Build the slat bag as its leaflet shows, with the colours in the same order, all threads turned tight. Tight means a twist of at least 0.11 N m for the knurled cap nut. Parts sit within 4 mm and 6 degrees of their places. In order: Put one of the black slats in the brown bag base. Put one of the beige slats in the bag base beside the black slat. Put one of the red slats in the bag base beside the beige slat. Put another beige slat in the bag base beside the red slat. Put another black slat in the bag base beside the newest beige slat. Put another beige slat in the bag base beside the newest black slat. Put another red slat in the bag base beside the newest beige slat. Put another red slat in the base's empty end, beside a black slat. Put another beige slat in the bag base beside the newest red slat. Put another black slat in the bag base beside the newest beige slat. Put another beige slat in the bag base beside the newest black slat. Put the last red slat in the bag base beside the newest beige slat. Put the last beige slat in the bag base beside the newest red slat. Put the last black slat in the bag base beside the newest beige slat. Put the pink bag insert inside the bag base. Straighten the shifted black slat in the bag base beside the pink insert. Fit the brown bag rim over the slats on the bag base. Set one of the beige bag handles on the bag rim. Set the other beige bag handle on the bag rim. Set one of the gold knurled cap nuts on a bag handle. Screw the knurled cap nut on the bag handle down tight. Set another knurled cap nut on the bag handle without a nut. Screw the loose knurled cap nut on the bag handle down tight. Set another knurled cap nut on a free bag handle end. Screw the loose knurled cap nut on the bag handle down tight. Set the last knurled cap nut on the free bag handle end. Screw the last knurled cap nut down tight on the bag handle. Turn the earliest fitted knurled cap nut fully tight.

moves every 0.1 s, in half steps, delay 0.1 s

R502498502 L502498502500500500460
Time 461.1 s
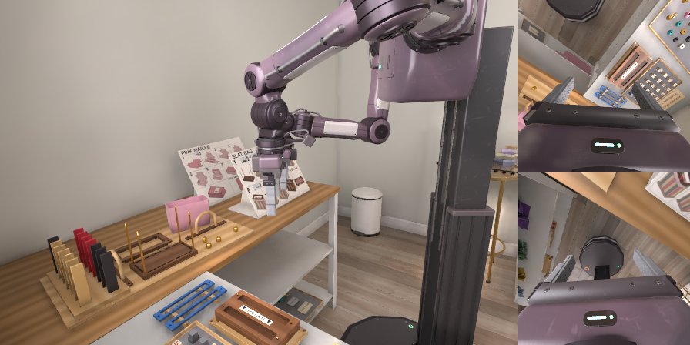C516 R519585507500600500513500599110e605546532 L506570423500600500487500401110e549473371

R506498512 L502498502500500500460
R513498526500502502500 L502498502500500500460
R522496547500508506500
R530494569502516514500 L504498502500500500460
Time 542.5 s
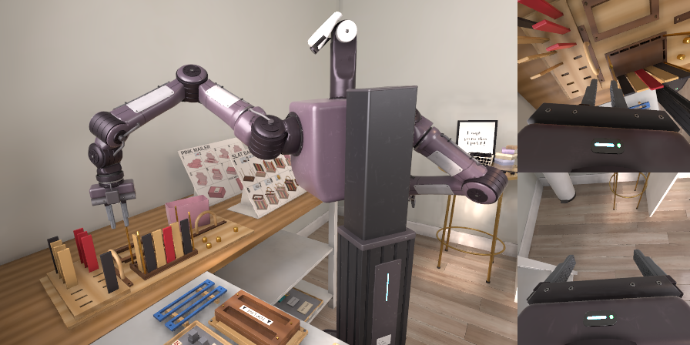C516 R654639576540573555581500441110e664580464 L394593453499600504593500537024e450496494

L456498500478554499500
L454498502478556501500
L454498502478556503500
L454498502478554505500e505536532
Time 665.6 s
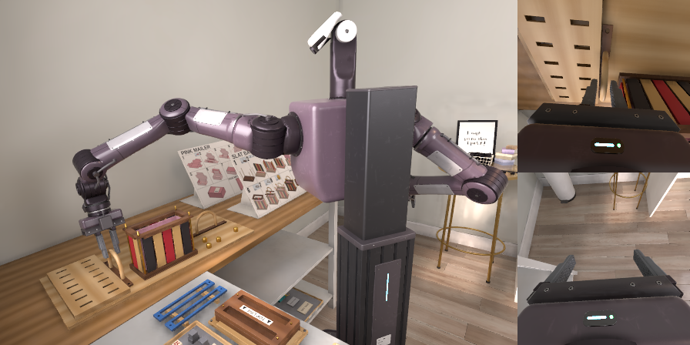C516 R654639576540573555581500441110e664580464 L382618456517597484570500571024e437519489

hold
L502498500500500500476
hold
hold
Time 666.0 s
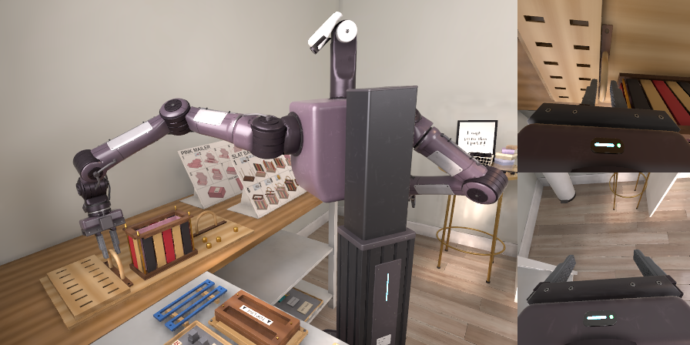C516 R654639576540573555581500441110e664580464 L382618456517597484570500571024e437519489

hold
hold
hold
hold
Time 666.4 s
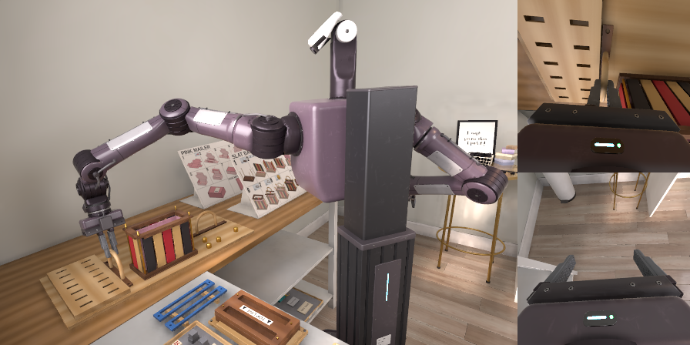C516 R654639576540573555581500441110e664580464 L382618456517597484570500571011e437519489

hold
L502484500
L502468500
L504444498
L504424498
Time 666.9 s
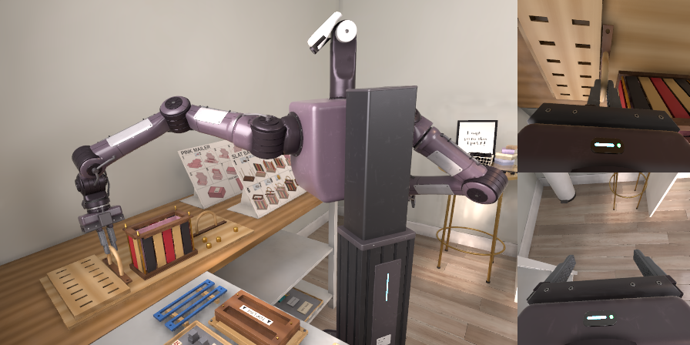C516 R654639576540573555581500441110e664580464 L382614456517597484570500571011e438518489

L502402500
L502388500e521430485
L504386498e525424477
L504396498500496500500e523434473
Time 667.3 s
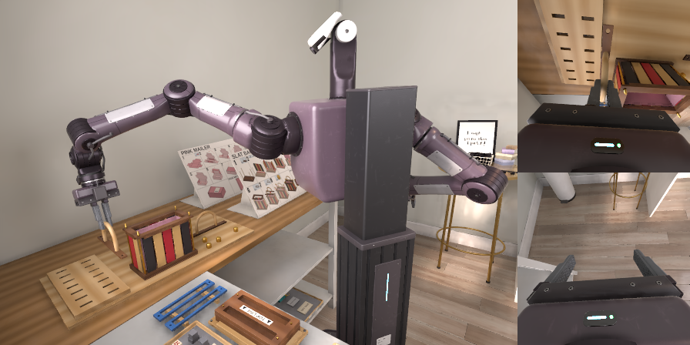C516 R654639576540573555581500441110e664580464 L382592456516597484570500571011e442506489

L508420502500478500500
L514446507500460500500
L523472513500450498500
L531488521500444498500
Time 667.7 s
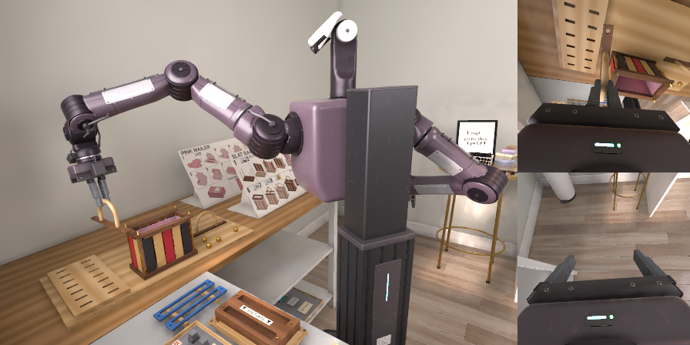C516 R654639576540573555581500441110e664580464 L384576457519597488554500584011e446493482

L535496525500442500500
L537498525500444500500
L535498523500444500500
L535498523500444500500
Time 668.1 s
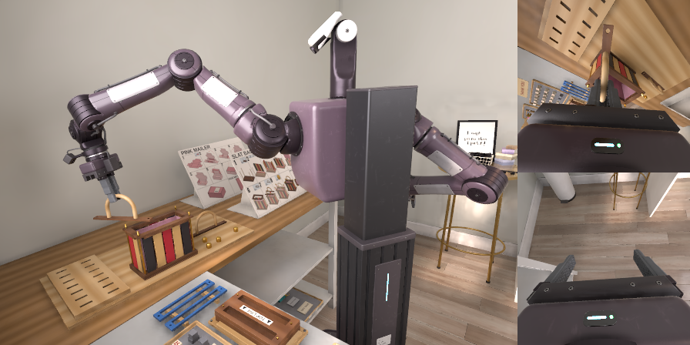C516 R654639576540573555581500441110e664580464 L391576463523597497514500599011e450486479

L533498523500444500500e524476499
L533498523500444500500e524478499
L533498523500444500500
L533496525500444500500
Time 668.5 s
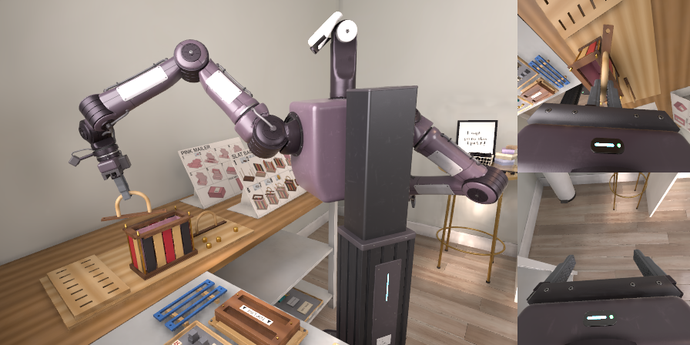C516 R654639576540573555581500441110e664580464 L398576468522597507471500596011e455481478

L533498523500444500500
L533500521500446500500
L529502519502458500500
L523504515502472500500
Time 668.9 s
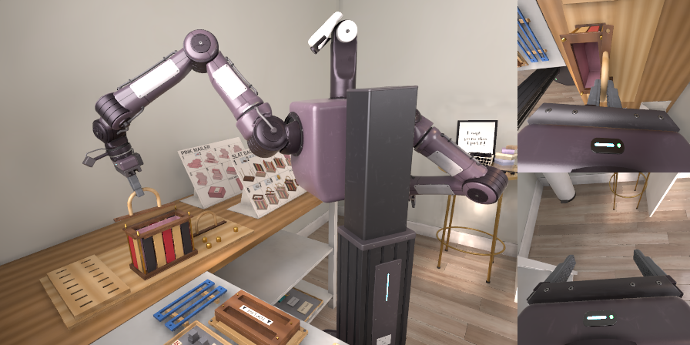C516 R654639576540573555581500441110e664580464 L405576473517597515435500576011e463475478

L514506509500486500500
L508504504
L504502500500500500500
hold
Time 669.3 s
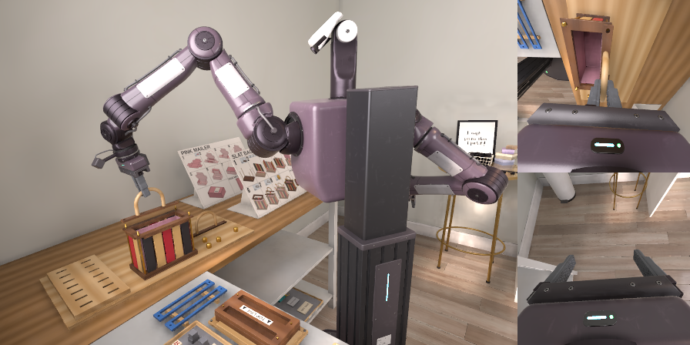C516 R654639576540573555581500441110e664580464 L408577475516597517428500570011e465473478

hold
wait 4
L502500500
L504502500
L504504500
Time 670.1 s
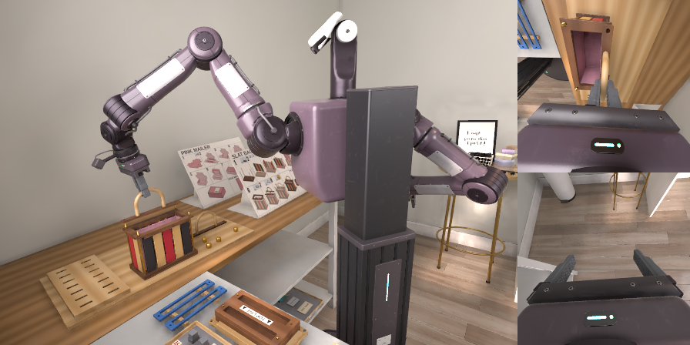C516 R654639576540573555581500441110e664580464 L408578475516597517428499570011e465473478

L502506500
L502510500
L502510498
L502498498
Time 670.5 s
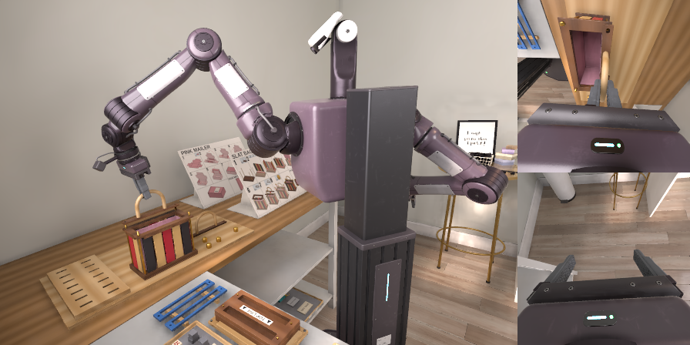C516 R654639576540573555581500441110e664580464 L408579476516597517428499570011e465474479

hold
hold
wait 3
L500498500500498500500
L498500502
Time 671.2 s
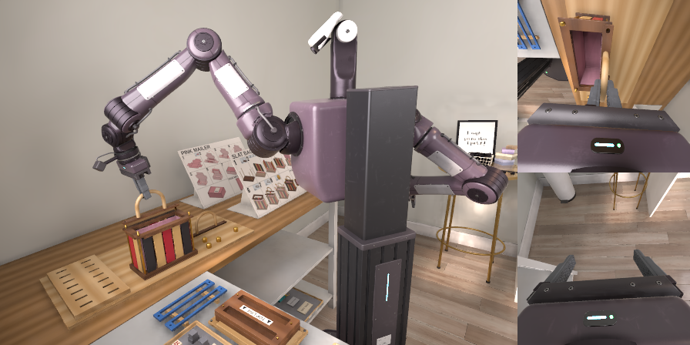C516 R654639576540573555581500441110e664580464 L408579476516597517428500570011e465474479

L502500498500498500500
L504500492
L506500496500502500500
L504500504500504500500
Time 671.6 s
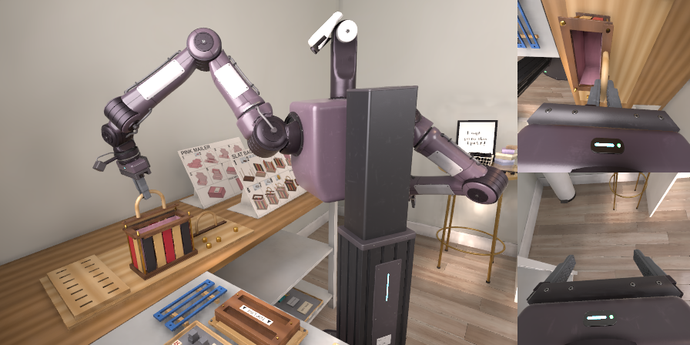C516 R654639576540573555581500441110e664580464 L408579475516597517427500569011e465474479

L500500502
L498500498
L502500496502498500500
L508500498
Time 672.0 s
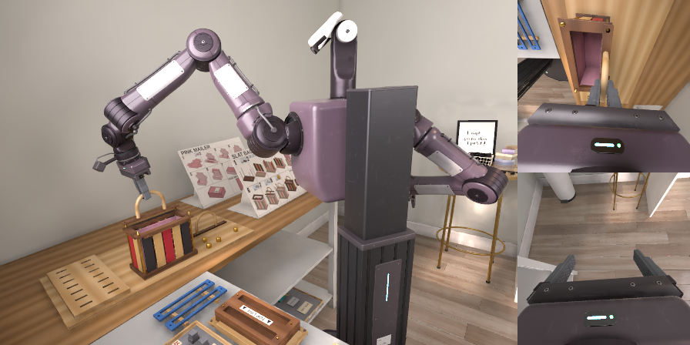C516 R654639576540573555581500441110e664580464 L408580476516597517428500570011e464474479

L506500500
L502498500
L500498500
hold
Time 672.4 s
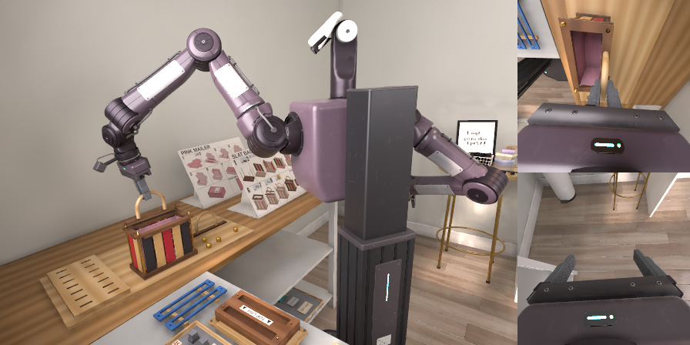C516 R654639576540573555581500441110e664580464 L408580475516597517428499569011e465474479

hold
hold
L502500500
L502506500
L502510498
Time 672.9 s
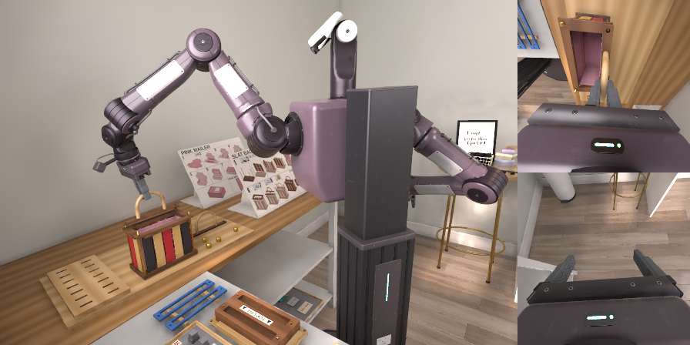C516 R654639576540573555581500441110e664580464 L408580476516597517428499569011e464474479

L504510498
L504510498
L502510498
L502498498
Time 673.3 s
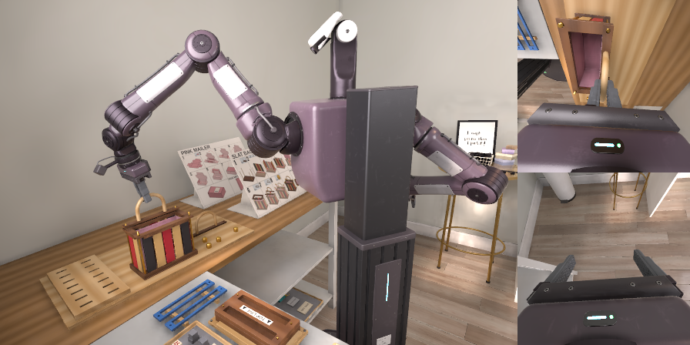C516 R654639576540573555581500441110e664580464 L408582475516597517428499569011e463475480

hold
hold
hold
hold
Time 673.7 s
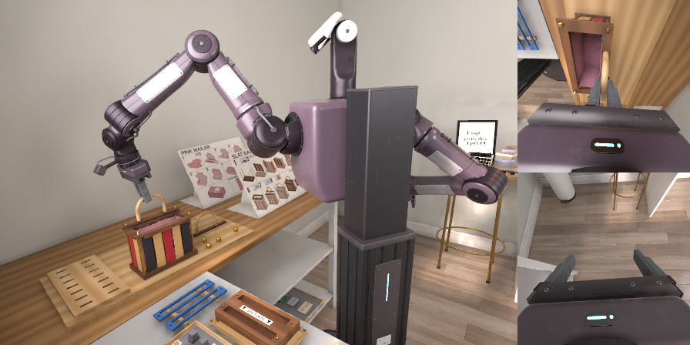C516 R654639576540573555581500441110e664580464 L408582475516597517428499569011e463475479

hold
L502498500
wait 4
L502498498500500500510
L502498498500500500509
hold
hold
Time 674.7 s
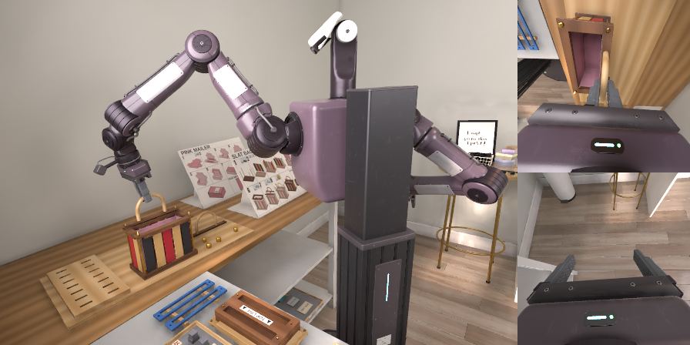C516 R654639576540573555581500441110e664580464 L408582476516597517428500569020e463475480

hold
L502488500
L502476500
L502462498
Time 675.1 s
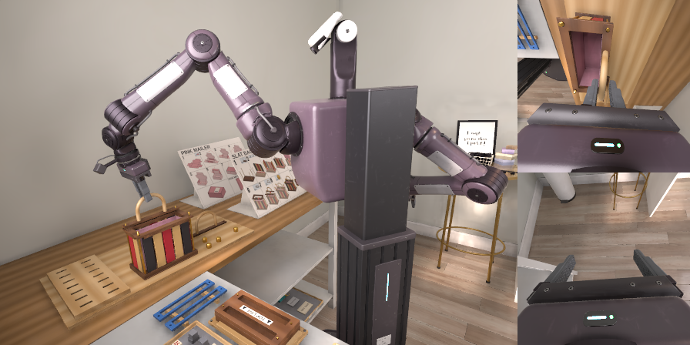C516 R654639576540573555581500441110e664580464 L408581476516597517428500569020e464475479

L502454498
L502460498
L502474498e508496502
hold
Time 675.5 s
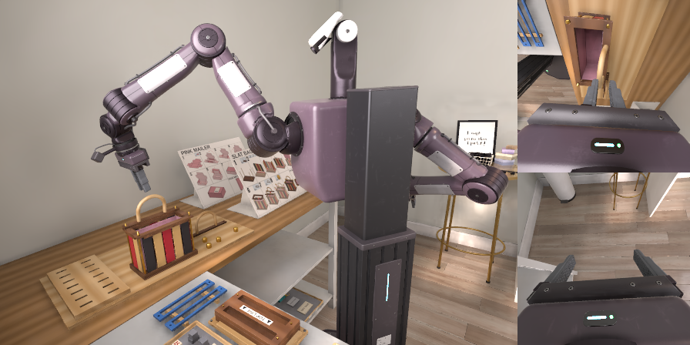C516 R654639576540573555581500441110e664580464 L408572475516597517428499569020e468472477

L502496500
hold
L502498498
hold
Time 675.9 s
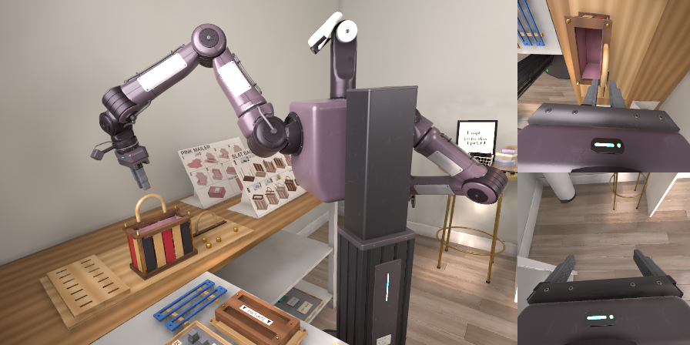C516 R654639576540573555581500441110e664580464 L408572476516597517428500569020e468472478

B499500499
B494496489
B485491471
B476486456
